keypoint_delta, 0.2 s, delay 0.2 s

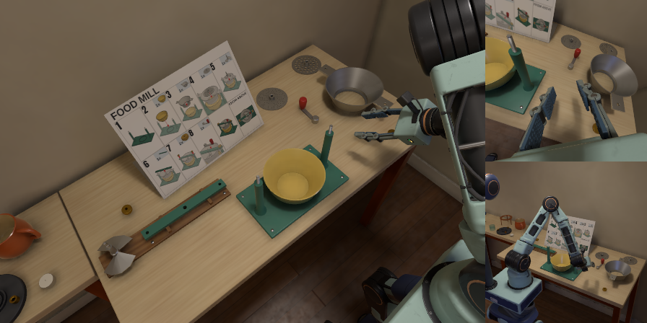R 291 712 598, -50 66 56, 41 -39 83, 50. Base. Camera 850, -7 82 57, 100 8 0

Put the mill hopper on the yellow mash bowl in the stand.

R447494578531501542554493523 B500500500
